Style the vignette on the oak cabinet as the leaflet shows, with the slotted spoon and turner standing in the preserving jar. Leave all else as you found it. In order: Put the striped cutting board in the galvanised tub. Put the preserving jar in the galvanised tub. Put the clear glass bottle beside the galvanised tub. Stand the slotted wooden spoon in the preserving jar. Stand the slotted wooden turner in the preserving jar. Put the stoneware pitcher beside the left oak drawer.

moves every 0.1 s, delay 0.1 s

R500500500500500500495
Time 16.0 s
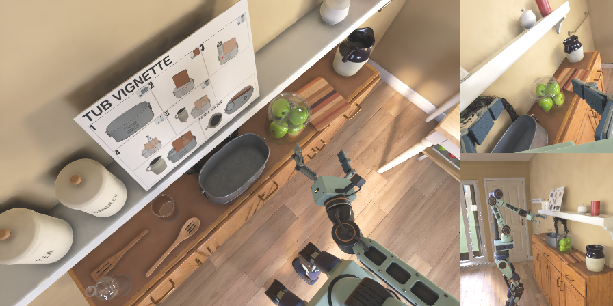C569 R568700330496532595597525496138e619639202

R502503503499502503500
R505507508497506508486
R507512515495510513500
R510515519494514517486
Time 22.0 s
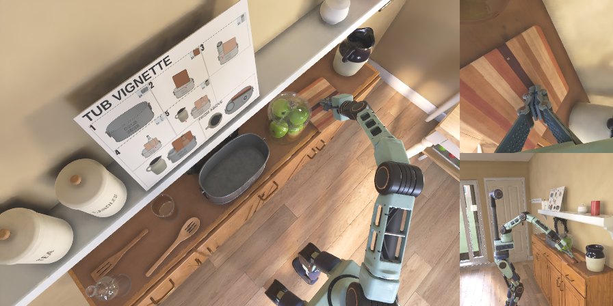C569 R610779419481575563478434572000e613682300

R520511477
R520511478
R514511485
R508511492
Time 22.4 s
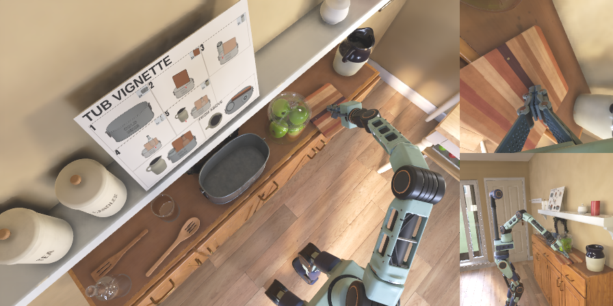C569 R616779411481575564478434572000e621678295

hold
R503511496
R500501501500500500500
R505498496499500500500
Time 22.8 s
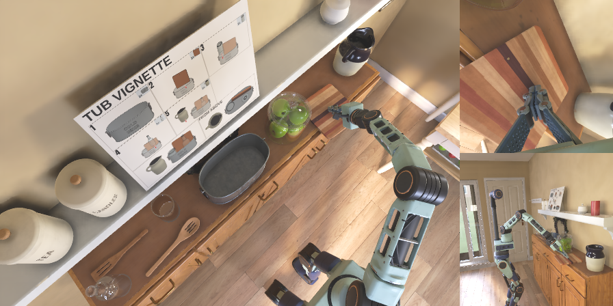C569 R616779411481575564478434572000e621677295

R511493488499499500514
R514492481504497503500
R516495478509496506500e560500472
R519499477512495507500e575514465
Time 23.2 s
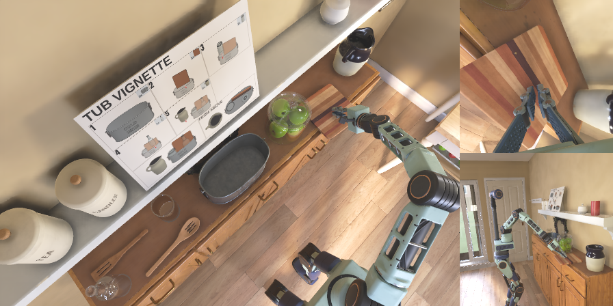C569 R622777404476570567479429567014e635675288

R518498476514493507513e583530458
R519496476516493508500e583545452
R521496475518493509520e575555448
R520501476519492510500e560565451
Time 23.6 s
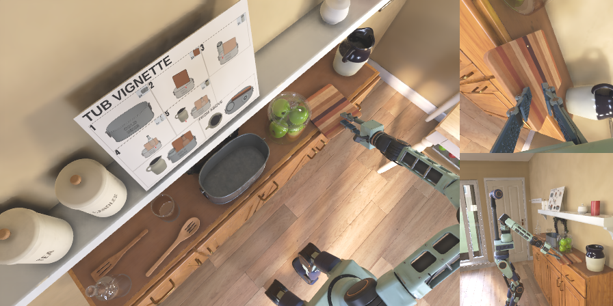C569 R630776394463551578482414548032e668692268

R518508478522491512513e546574458
R515517484523490513500e528578474
R509525491523490512500
R498528501520492510500
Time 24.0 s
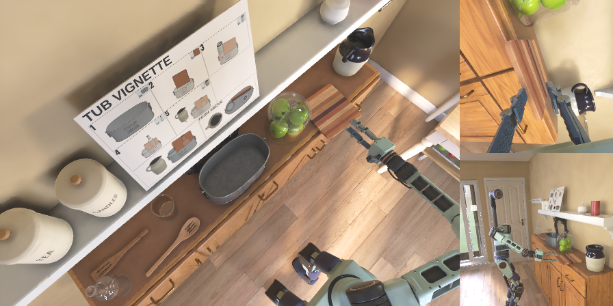C569 R636782387446516582493401515045e682724256

R490524511515494508500
R485516516508497505500
R485509517503499502482
R490502512
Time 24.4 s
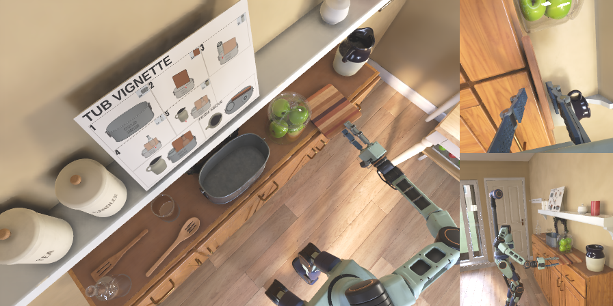C569 R631789393440499580500400499045e676741264

R496501506
hold
hold
hold
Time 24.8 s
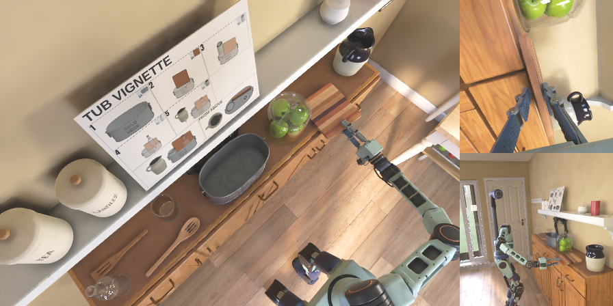C569 R630789394440499580501400499027e676741265

hold
hold
R499499501
R499497501499500499472
R500498500
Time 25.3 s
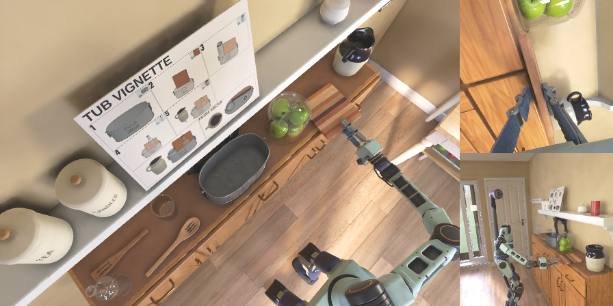C569 R630788394440499580500400499027e676741265

hold
hold
hold
hold
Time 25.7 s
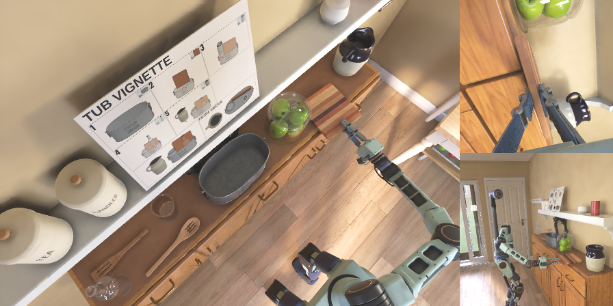C569 R630787394440499580500400499014e676740265

R501501499
R503491497498500499500
R506477493496500497500
R508462485491500494500
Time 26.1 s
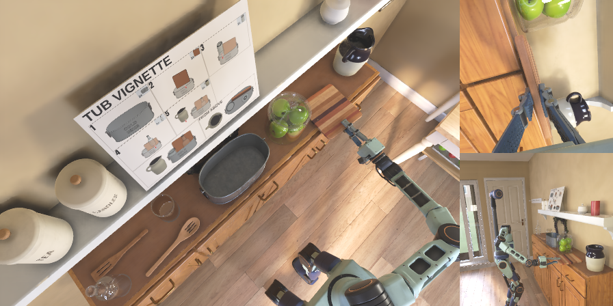C569 R631783393441504580498400503014e678734263

R509454478485500489500
R507454475483499487500e495408483
R504456475482499487500e482411485
R499458474483499487500e468414488
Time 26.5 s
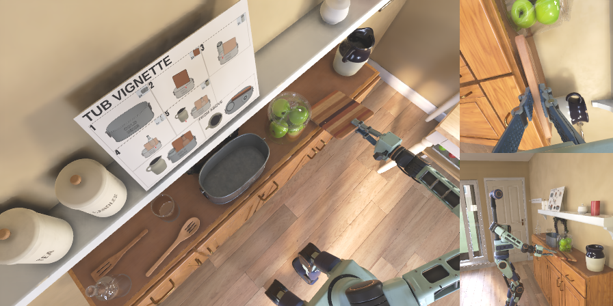C569 R634765383445538575478407531014e675693256

R494455472483499487500e454415490
R487456472483499487500e442422492
R482459473484500488500
R477461474485500490500
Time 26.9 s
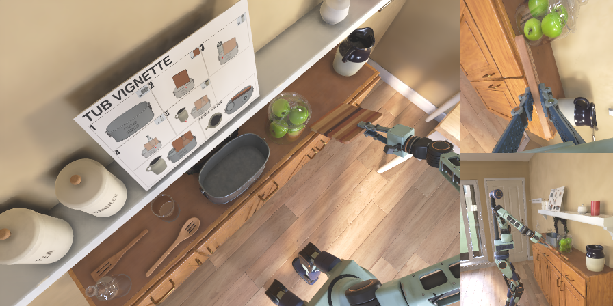C569 R631749372455565562462424552014e657664253

R472460474486500491500
R468460474488500491500
R464464475490499492500
R461466476491499493500
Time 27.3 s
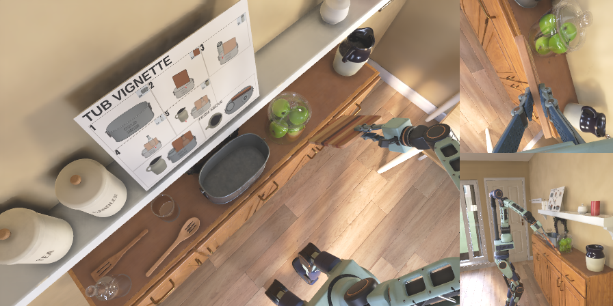C569 R617731358468584544451445568014e623642247

R460468478492500495500
R458470479494500496500
R456472480495499496500
R453473480495499497500
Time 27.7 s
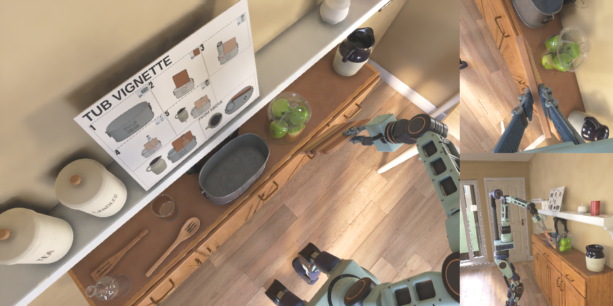C569 R599719349476591534447458574014e608637239

R452474481495499497500
R452477482496499498500
R451479483498500499500
R449481483498500499500
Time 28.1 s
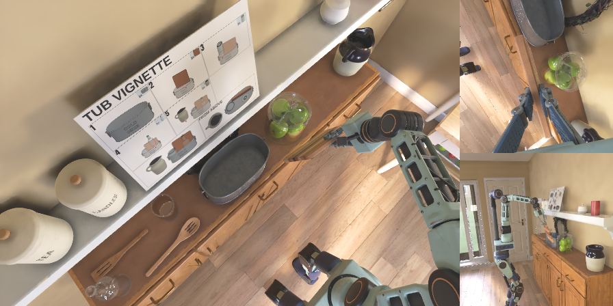C569 R578709341480594528445465576014e600635234

R449482483
R449486484
R447488484500499501500
R447490486
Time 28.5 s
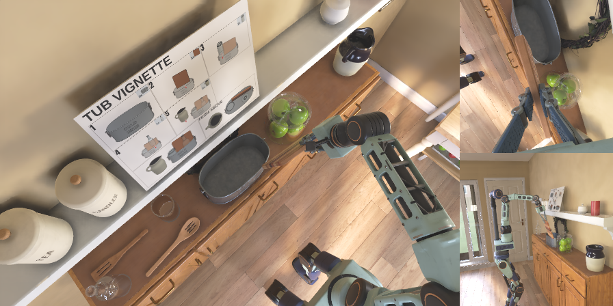C569 R555703334482595527445467577014e596635232

R445494487
R447498488e503503516
R448501488500500502500e503504522
R456501491
